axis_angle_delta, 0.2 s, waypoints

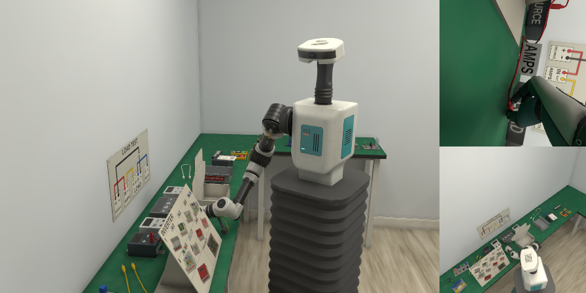R 132 -572 11, -30 -77 -57, 92 -40 5, 0, tips 14 36 124, 16 58 127, 6 44 67, -10 40 60, -21 41 54. Base. Camera 1381 632 920, -74 -60 -30, -63 78 -1

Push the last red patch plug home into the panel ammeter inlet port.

position: -0.1 0.0 -0.1; rotation: 0.88 0.21 -0.43 0.3; gripper: 0.0; thumb: 0.2 0.8 -0.2; index: 0.2 -1.3 -0.4; middle: 0.0 0.0 -0.2; ring: 0.0 0.0 -0.1; little: 0.0 0.0 -0.1
base: 0.0 0.0 0.0
